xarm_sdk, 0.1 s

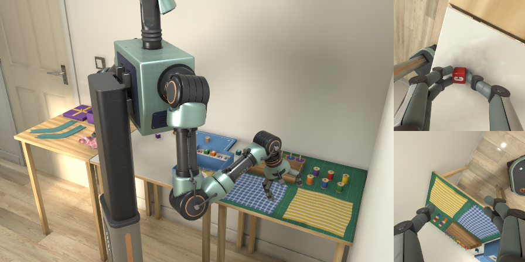R 433 -268 1050, 42 0 -91, -85 34 -40, 92, tips 0 -55 146, 12 54 147, -12 54 147. L -16 654 823, -3 -21 -98, 52 83 -19, 20, tips 0 19 145, 12 -19 146, -12 -17 147. Base. Camera -313 -1114 1819, 38 81 -44, 91 -42 0
right.set_servo_cartesian([433.1, -267.8, 1049.6, -156.2, 8.3, -108.0])
right.set_gripper_position(617)
right.move_thumb(0.0, -54.8, 145.5)
right.move_index(11.5, 53.8, 146.7)
right.move_middle(-11.5, 53.9, 146.8)
left.set_servo_cartesian([-15.7, 653.8, 823.4, -169.0, 4.8, 148.9])
left.set_gripper_position(133)
left.move_thumb(0.0, 18.8, 145.2)
left.move_index(11.5, -19.0, 146.2)
left.move_middle(-11.5, -17.1, 146.7)
base.move(0.0, 0.0, 0.0)

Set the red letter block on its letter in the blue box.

right.set_servo_cartesian([433.2, -267.8, 1049.6, -156.3, 8.4, -108.0])
right.set_gripper_position(620)
right.move_thumb(0.0, -55.1, 145.5)
right.move_index(11.5, 54.2, 146.7)
right.move_middle(-11.5, 54.3, 146.8)
left.set_servo_cartesian([-15.7, 653.6, 823.4, -168.9, 4.8, 148.9])
left.set_gripper_position(32)
left.move_thumb(0.0, 8.2, 141.7)
left.move_index(11.5, -12.9, 144.5)
left.move_middle(-11.5, -7.5, 143.7)
base.move(0.1, -0.1, 0.0)
